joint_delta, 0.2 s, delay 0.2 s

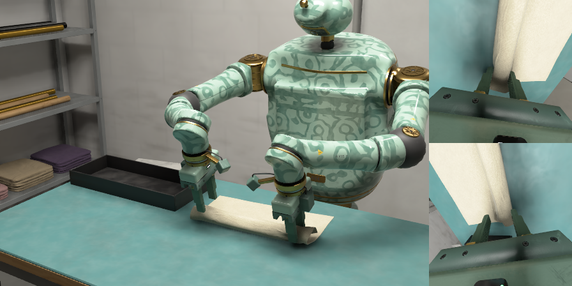R joints 92 16 -75 63 136 -135 7, 577 -120 54, -25 0 -97, 97 0 -25, 44. L joints 88 16 -72 65 133 -136 9, 568 117 27, -26 2 -96, -96 0 26, 32. Torso joints 225. Camera 1604 558 604, -80 -51 -31, -53 85 -2

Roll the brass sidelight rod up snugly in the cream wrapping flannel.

R500493501484494499492509 L499501500503498501501492
